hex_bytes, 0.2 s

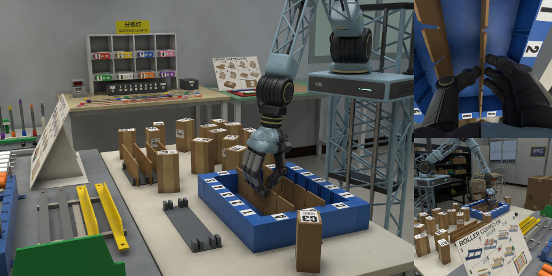R 159 452 1210, -10 99 -3, -93 -11 -35, 4, tips 0 -15 175, 30 12 178, 0 12 178, -30 12 178. Camera 548, 0 25 97, 100 2 0

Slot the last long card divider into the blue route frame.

800800800800800800E7A8007F07FD8008008008008117FE800800800
